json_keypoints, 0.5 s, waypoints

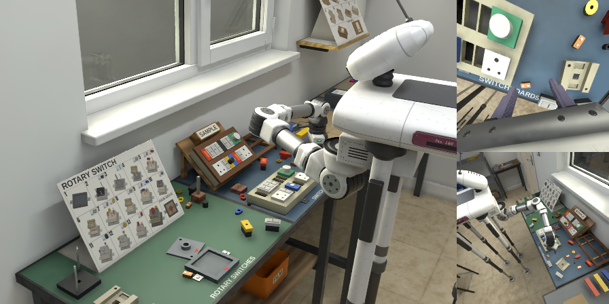R 487 -494 96, 0 1 -100, 51 -86 0, 63. Base. Camera -72 1303 971, 43 -80 -42, -88 -48 3
{"arm": {"points": [486.2, -494.4, 215.7, 465.7, -458.0, 95.8, 507.8, -529.5, 95.6]}, "base": [0.0, 0.0, 0.000]}

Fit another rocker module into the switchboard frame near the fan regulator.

{"arm": {"points": [420.4, -559.7, 203.3, 422.0, -517.9, 83.4, 419.5, -600.8, 83.1]}, "base": [-0.2, 0.0, 0.000]}
